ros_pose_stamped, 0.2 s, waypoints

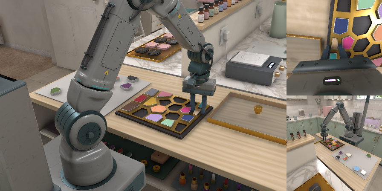R 498 -142 30, -1 0 -100, -21 98 0, 27. Camera -381 -544 609, 71 53 -47, 57 -82 -5
pose: {position: {x: 0.4977, y: -0.1422, z: 0.0303}, orientation: {x: 0.103, y: -0.995, z: 0.000, w: 0.004}}
gripper: {position: 0.0272}

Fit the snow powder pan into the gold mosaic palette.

pose: {position: {x: 0.4978, y: -0.1412, z: 0.0420}, orientation: {x: 0.099, y: -0.995, z: 0.002, w: 0.004}}
gripper: {position: 0.0265}
